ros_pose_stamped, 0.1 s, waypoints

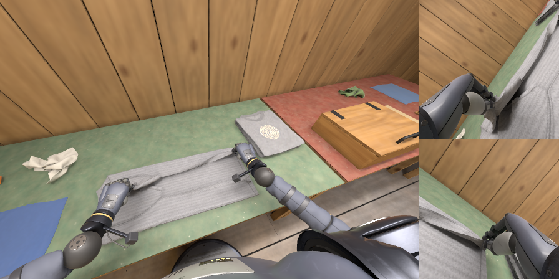R 526 -234 849, 60 6 -80, 79 8 61, 0, tips 15 40 125, 22 52 126, 5 50 126, -13 47 122, -28 49 109. L 414 244 888, 60 6 -79, -76 35 -55, 0, tips 13 -40 125, 21 -52 126, 3 -50 126, -13 -47 122, -28 -49 109. Base. Head -12 48. Camera 127 -16 1427, 65 -14 -74, -21 -98 0
right_pose: {position: {x: 0.5256, y: -0.2341, z: 0.8491}, orientation: {x: 0.635, y: 0.703, z: 0.237, w: 0.214}}
right_gripper: {position: 0.0000}
right_thumb: {thumb_x: 0.0154, thumb_y: 0.0395, thumb_z: 0.1253}
right_index: {index_x: 0.0224, index_y: 0.0521, index_z: 0.1262}
right_middle: {middle_x: 0.0051, middle_y: 0.0495, middle_z: 0.1257}
right_ring: {ring_x: -0.0126, ring_y: 0.0471, ring_z: 0.1220}
right_little: {little_x: -0.0278, little_y: 0.0490, little_z: 0.1092}
left_pose: {position: {x: 0.4137, y: 0.2440, z: 0.8885}, orientation: {x: -0.549, y: 0.772, z: -0.158, w: 0.278}}
left_gripper: {position: 0.0000}
left_thumb: {thumb_x: 0.0134, thumb_y: -0.0405, thumb_z: 0.1253}
left_index: {index_x: 0.0214, index_y: -0.0517, index_z: 0.1261}
left_middle: {middle_x: 0.0026, middle_y: -0.0501, middle_z: 0.1259}
left_ring: {ring_x: -0.0126, ring_y: -0.0469, ring_z: 0.1215}
left_little: {little_x: -0.0279, little_y: -0.0493, little_z: 0.1090}
base: {forward: 0.0000, left: 0.0000, turn_left: 0.000}
head: {pan: -0.208, tilt: 0.838}

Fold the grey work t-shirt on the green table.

right_pose: {position: {x: 0.5206, y: -0.2348, z: 0.8413}, orientation: {x: 0.631, y: 0.697, z: 0.254, w: 0.226}}
right_gripper: {position: 0.0008}
right_thumb: {thumb_x: 0.0192, thumb_y: 0.0768, thumb_z: 0.1063}
right_index: {index_x: 0.0183, index_y: 0.0287, index_z: 0.1151}
right_middle: {middle_x: 0.0050, middle_y: 0.0400, middle_z: 0.1205}
right_ring: {ring_x: -0.0126, ring_y: 0.0479, ring_z: 0.1220}
right_little: {little_x: -0.0277, little_y: 0.0495, little_z: 0.1092}
left_pose: {position: {x: 0.3979, y: 0.2419, z: 0.8684}, orientation: {x: -0.544, y: 0.768, z: -0.165, w: 0.295}}
left_gripper: {position: 0.0001}
left_thumb: {thumb_x: 0.0195, thumb_y: -0.0776, thumb_z: 0.1062}
left_index: {index_x: 0.0187, index_y: -0.0289, index_z: 0.1152}
left_middle: {middle_x: 0.0048, middle_y: -0.0394, middle_z: 0.1199}
left_ring: {ring_x: -0.0126, ring_y: -0.0475, ring_z: 0.1212}
left_little: {little_x: -0.0275, little_y: -0.0495, little_z: 0.1090}
head: {pan: -0.213, tilt: 0.835}
